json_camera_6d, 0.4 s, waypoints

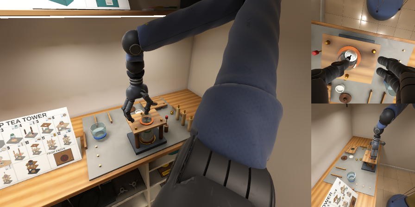R -88 57 737, 0 85 53, -82 30 -48, 68, tips 0 -46 177, 15 45 178, -15 45 178. Base. Head -62 32. Camera 1483, 0 -85 -53
{"arm": {"position": [-0.088, 0.057, 0.737], "rotation": [0.566, 0.442, -0.696, -0.824, 0.299, -0.481], "gripper": 0.068, "thumb": [0.000, -0.046, 0.177], "index": [0.015, 0.045, 0.178], "middle": [-0.015, 0.045, 0.178]}, "base": [0.000, 0.000, 0.000], "head": [-1.083, 0.557]}

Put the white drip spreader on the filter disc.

{"arm": {"position": [-0.092, 0.017, 0.746], "rotation": [0.577, 0.439, -0.689, -0.817, 0.304, -0.490], "gripper": 0.071, "thumb": [0.000, -0.048, 0.177], "index": [0.015, 0.046, 0.177], "middle": [-0.015, 0.045, 0.178]}, "base": [0.000, 0.000, 0.000], "head": [-1.080, 0.558]}
